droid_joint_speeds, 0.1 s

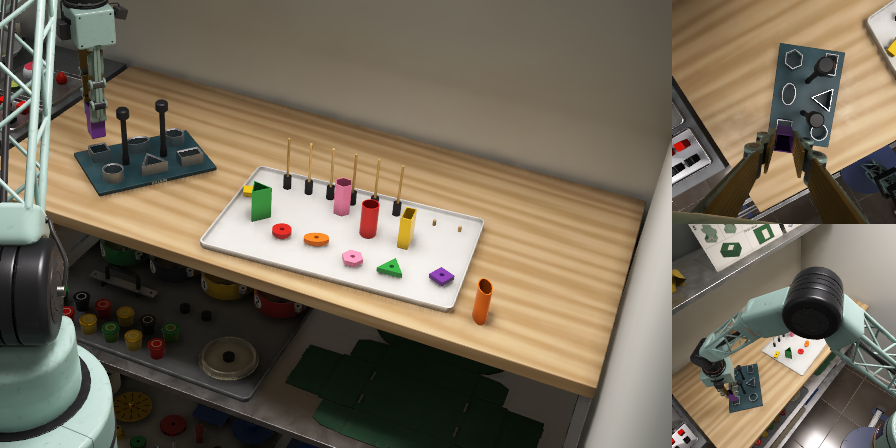R joints -28 44 90 0 47 65, 782 407 990, 0 0 -100, -60 -80 0, 30. Torso joints 151. Base. Camera -692 -732 1987, 76 29 -57, 40 -91 7

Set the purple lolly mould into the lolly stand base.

[0.00, 0.00, 0.00, 0.00, 0.00, 0.00, 1.00, 0.000, 0.000, 0.000, 0.00]
